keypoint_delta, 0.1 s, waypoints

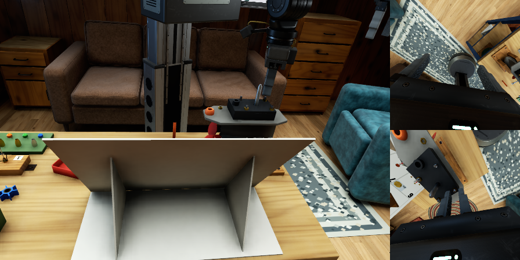R 214 253 626, 0 100 0, 24 0 97, 17. L 565 116 797, 0 100 0, -80 0 -61, 110. Base. Camera 484, 4 54 84, 100 -8 0

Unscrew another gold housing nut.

R501513497500501505497500497 L500501500 B499500500
